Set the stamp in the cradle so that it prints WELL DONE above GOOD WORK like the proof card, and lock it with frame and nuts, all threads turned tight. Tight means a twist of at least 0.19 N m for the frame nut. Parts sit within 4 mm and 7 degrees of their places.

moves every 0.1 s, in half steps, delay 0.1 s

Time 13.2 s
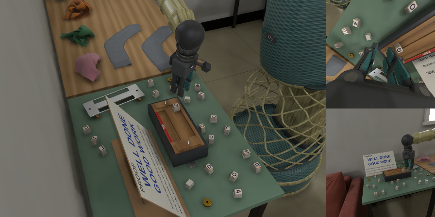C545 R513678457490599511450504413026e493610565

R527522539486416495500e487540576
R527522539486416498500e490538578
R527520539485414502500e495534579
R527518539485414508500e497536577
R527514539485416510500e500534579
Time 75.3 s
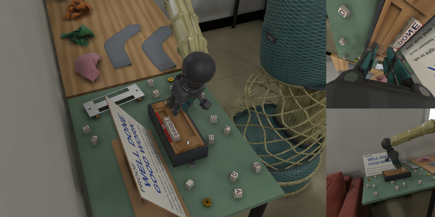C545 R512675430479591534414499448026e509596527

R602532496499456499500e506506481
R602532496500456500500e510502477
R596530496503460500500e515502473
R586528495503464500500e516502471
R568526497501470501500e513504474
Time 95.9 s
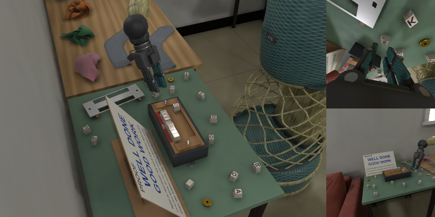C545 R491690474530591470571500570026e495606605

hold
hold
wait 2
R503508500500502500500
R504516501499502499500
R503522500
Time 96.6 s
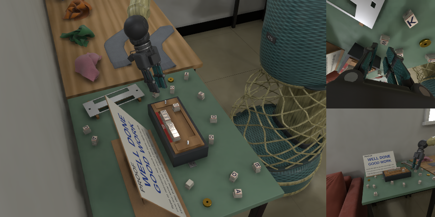C545 R491691474530591469572500570026e495606605

R501524499
R501520499
R500512500
R500504500
hold
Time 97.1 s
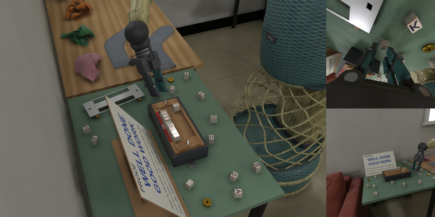C545 R491696474530590469572500570026e494609605

R501500499500502500474
hold
hold
hold
hold
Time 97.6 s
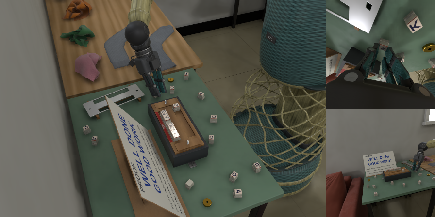C545 R491696474530590469572500569019e494609605

hold
R501486499501496501500
R501470496502490504500
R502458489499474513500
R502454480499454521500
R502456474501436528500
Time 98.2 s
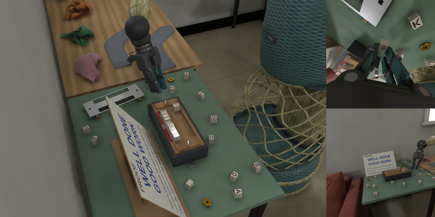C545 R492689472528592473561505579019e494606603

R504462469503426530500e498480441
R504468466504420528500e497486435
R503474467505416527500
R503476467509416522500
R504476466512416519500
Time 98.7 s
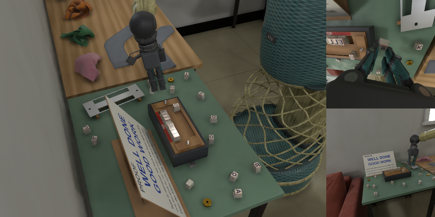C545 R492680465518598490497510599019e494600588

R503480465513416515500
R501482466516414512500
R503484467517414508500
R504484466520414505500
R504488466521414501500e513502424
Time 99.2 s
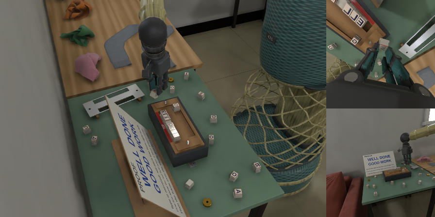C545 R493675456504599513425495565019e496596566

R503492467524416498500e513506424
R502498469527420495500
R503502470527426492500
R505508474524438492500
R502510480518452492500e519494450
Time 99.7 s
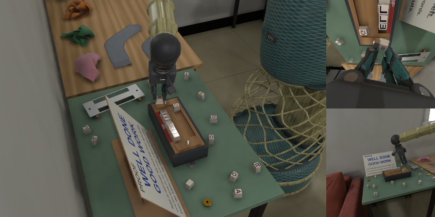C545 R494673447490594533401493491019e500597546

R501512490512470492500e518484465
R500510494506486497500e513484480
R500506497503494500500e507492490
R500502500e503498497
hold
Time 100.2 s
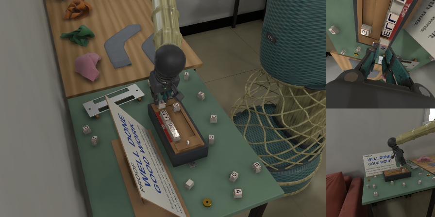C545 R494675444485590540406500465019e504595537

hold
hold
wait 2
R503508497
R504516496500502500500
R503518494
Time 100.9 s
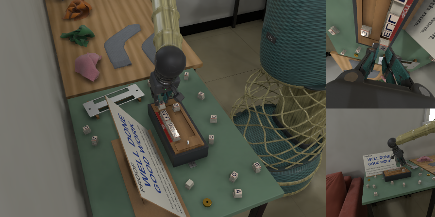C545 R494676444485591540406500466019e504595537

R503516494
R503514497
R503510497
R501510499
R501510499
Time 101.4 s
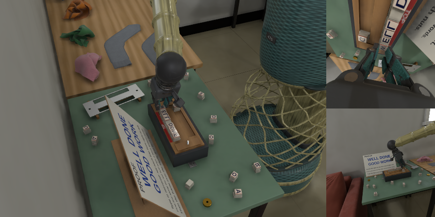C545 R494681442486590540406500466019e504597535

R500510500
R500508500
hold
hold
R500500500500500500510
R500500500500500500507
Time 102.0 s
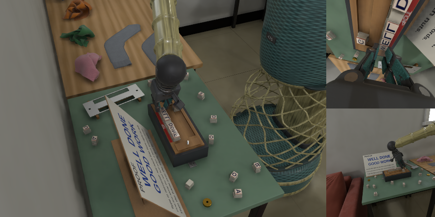C545 R494682442486591540406500466019e504599535

hold
hold
hold
hold
R501486501
R502472504500498497500
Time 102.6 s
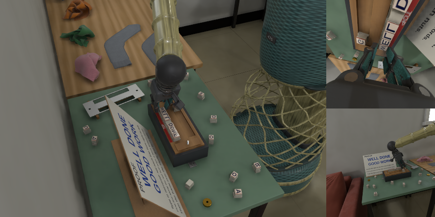C545 R494683442486591540406500466026e504599535

R506462514495490490500
R509462525494482483500
R512476541490472472500
R518496552486464462500
R519508559481458461500
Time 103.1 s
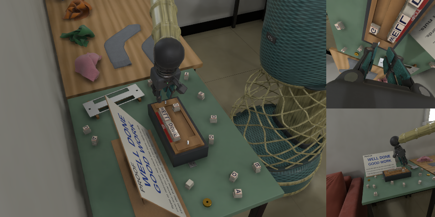C545 R497674448493594534412510453026e501596546

R521510563479456461500
R522508564476454461500
R524510563474454463500
R521516563473454464500
R521524560470454467500
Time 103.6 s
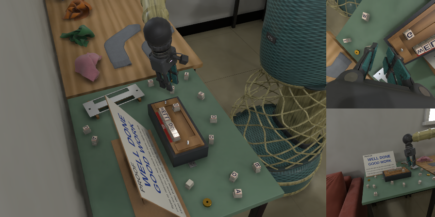C545 R502677465516597515446522419026e492609575

R521532557468458470500
R518538552471464473500
R513538542475472480500
R511534529482478487500
R508528518490486490500
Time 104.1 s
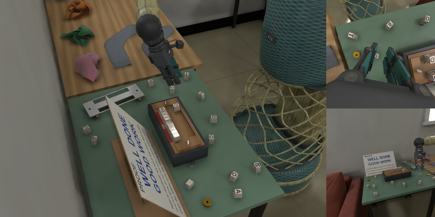C545 R507685479538592498484505401026e490628600

R503520508494494495500
R500510503
R501504501
hold
hold
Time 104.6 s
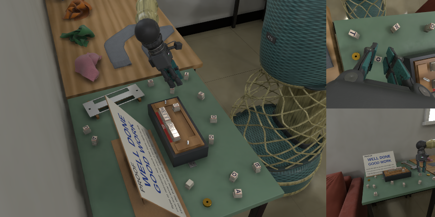C545 R508690482542591496491500400026e490633604

hold
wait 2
R503508497
R504516498e496516499
R504522498
R501522499
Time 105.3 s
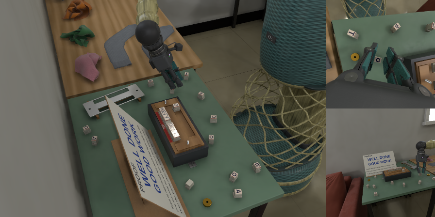C545 R509692482542591496491500400026e490635604

R500518500
R499508499
R500504500
hold
R500500500500500500474
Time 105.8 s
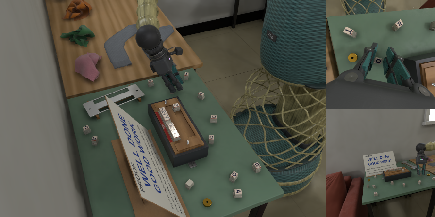C545 R509696482542591496491500400026e490637604

hold
hold
hold
hold
hold
R501486499
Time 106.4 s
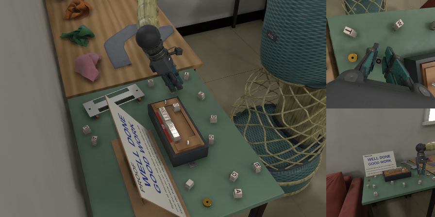C545 R509696482542591496491500400019e490637604

R501470493499504501500
R502452480500514503500
R501438463502526504500
R503436443503538506500
R504440428503550506500
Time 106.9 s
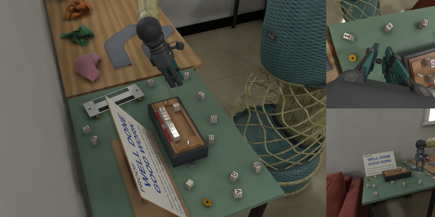C545 R509688479540591493483500401019e490631602

R504450422500556506500
R504460419499558504500e500466459
R505472418499558501500
R504484416496558499500
R504490419493556499500
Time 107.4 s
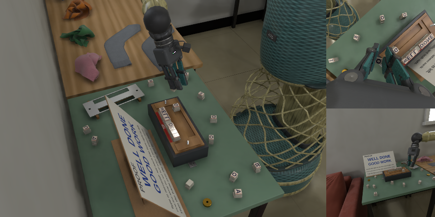C545 R510674456528593477434501425019e489619589

R503496426491552498500
R502504439493544496500
R501512455494534497500
R502516472496520499500
R501516487499510499500
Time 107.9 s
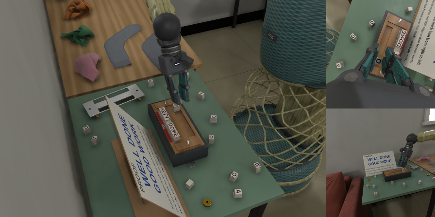C545 R510673439517591463409500458019e490614579

R501510496499504499500
R501504499
hold
hold
hold
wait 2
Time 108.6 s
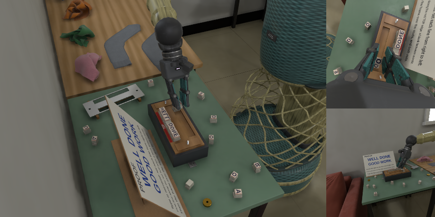C545 R511676436515591460406500465019e490615577

R500510500501502501500
R500518500
R500522500501502501500
R499520501
R500516503
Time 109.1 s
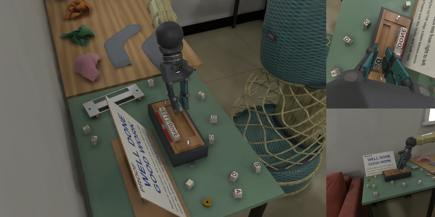C545 R510680436514591461406500466019e490615577

R500512503
R499508501
R499506501
R500506503
R500504500
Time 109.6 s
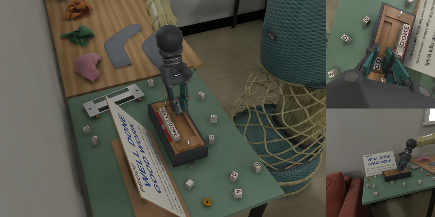C545 R510682436514591461406500466019e490617577

R500502500
hold
hold
R500500500500500500510
R501500499500500500507
hold
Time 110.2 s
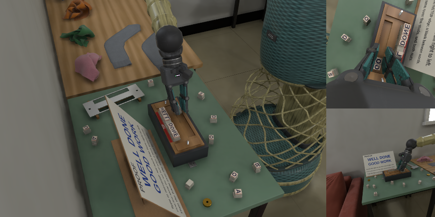C545 R510683437514591461406500466019e490617577

hold
R500498500
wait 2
R500500500
hold
R501494499
R503482497501498501500
R511472494503488503500
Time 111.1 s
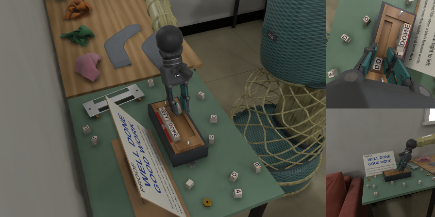C545 R510683437514591461406500466026e490617577

R524468486505476507500
R537476474508462512500
R551486465510450515500
R559492459510440515500e511498417
R562494459510436512500
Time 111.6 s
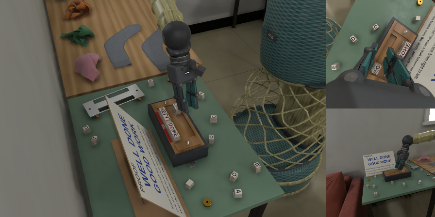C545 R518676431516594471419495441026e491612566

R561502461510436510500
R561508461510436507500
R555524464509442505500
R545544468507452504500
R534554477504462501500
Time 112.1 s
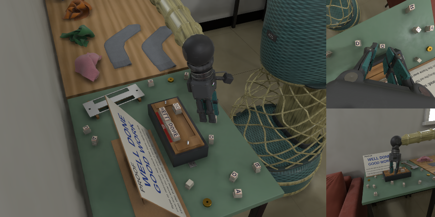C545 R535678421519598490468497405026e496614543

R525554485503474500500
R514544491503486500500
R507530495500494500500
R503518500
R501508501500498500500
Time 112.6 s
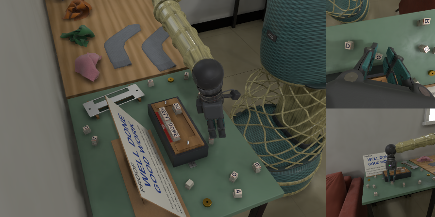C545 R540690416521598498490500401026e499622533

hold
hold
hold
hold
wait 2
R500508500
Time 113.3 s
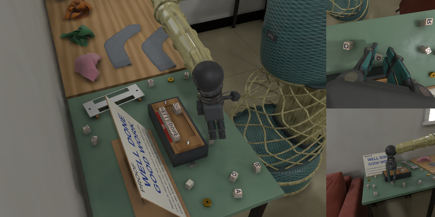C545 R541691416521598498490500400026e499622533

R500516500501500501500
R501520499
R501520499
R500516500
R500510500
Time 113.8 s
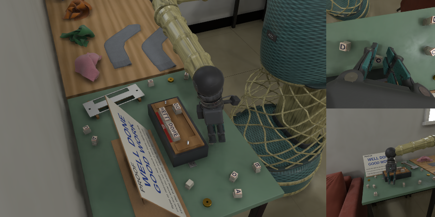C545 R541695416520598499490501400026e499624532

R500506500
hold
hold
R500498500500500500474
hold
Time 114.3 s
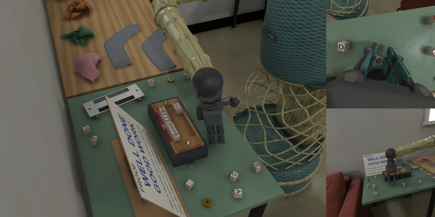C545 R541697416520598499490501400025e499625532

R500500500
hold
hold
hold
R500488500
R500472500500502500500
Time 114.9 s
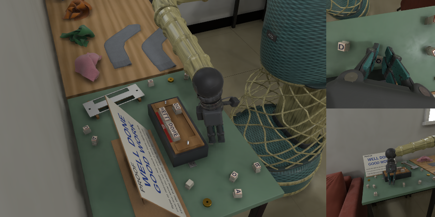C545 R541697416520598499490501400019e499625532

R496446504500506500500
R489424506501512501500
R478410512500526503500
R467410518502538504500
R456426524501550501500
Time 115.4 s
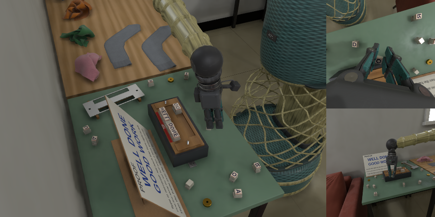C545 R537678418518598496475500403019e499615536

R446450526501562501500
R439476531499568501500e488472560
R438494532497570500500
R442510531496566499500
R449518526497560497500
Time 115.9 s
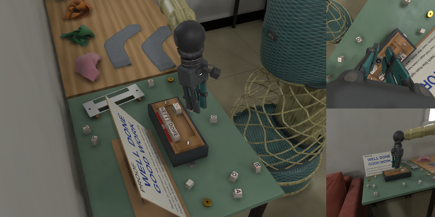C545 R521669427511598486424500435019e496604551

R461524518497546497500
R471528514499534499500
R483524509499520499500
R492518503500508500500
R496510502500502500500
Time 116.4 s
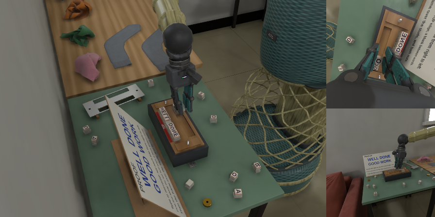C545 R513676431508598481407500464019e494604560

hold
hold
hold
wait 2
R501500501500502500500
hold
